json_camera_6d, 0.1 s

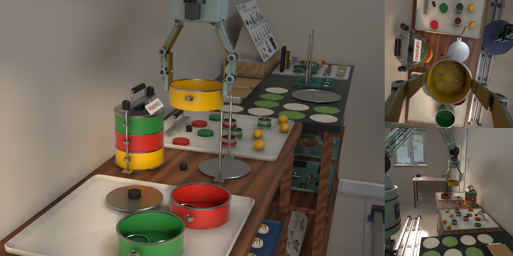R 11 -100 1299, -3 95 30, 95 13 -30, 136. Camera 573, 2 -95 -31
{"arm": {"position": [0.011, -0.100, 1.299], "rotation": [0.324, -0.274, 0.906, 0.946, 0.127, -0.300], "gripper": 0.136}}

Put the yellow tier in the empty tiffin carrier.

{"arm": {"position": [0.044, -0.113, 1.334], "rotation": [0.321, -0.291, 0.901, 0.947, 0.112, -0.301], "gripper": 0.127}}
